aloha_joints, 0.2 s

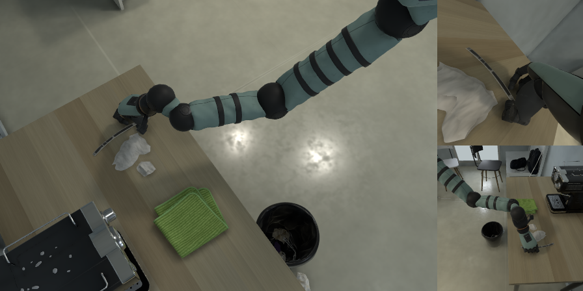R joints -8 39 65 53 -63 -14, 669 -28 737, 3 4 -100, 83 -56 0, 13, tips 15 27 108, 23 65 109, 5 43 74, -11 40 66, -27 38 59. Torso joints 136. Base. Camera 476 604 1900, -5 -42 -91, -99 12 0
[-0.137, 0.672, 1.137, 0.933, -1.092, -0.237, 0.13, 0.015, 0.027, 0.108, 0.023, 0.065, 0.109, 0.005, 0.043, 0.074, -0.011, 0.040, 0.066, -0.027, 0.038, 0.059, 0.136, 0.000, 0.000, 0.000]

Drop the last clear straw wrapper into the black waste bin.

[-0.138, 0.671, 1.137, 0.931, -1.092, -0.236, 0.06, 0.015, 0.032, 0.108, 0.022, 0.061, 0.109, 0.005, 0.043, 0.075, -0.012, 0.040, 0.066, -0.027, 0.037, 0.059, 0.136, 0.000, 0.000, 0.000]
